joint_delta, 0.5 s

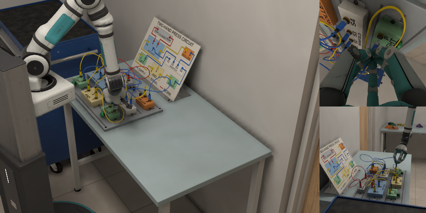R joints 34 34 139 -97 -38 -65, 409 -52 113, 35 49 -80, -67 72 15, 6, tips 0 -11 146, 10 -3 146, 6 8 146, -7 10 146, -10 -5 146. Torso joints 793. Base. Camera -770 -1561 1346, 58 59 -55, 71 -70 0

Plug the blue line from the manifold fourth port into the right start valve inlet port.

R520545530671456375494t500505497i494502496m496494496r505494496l506503496 B500500500
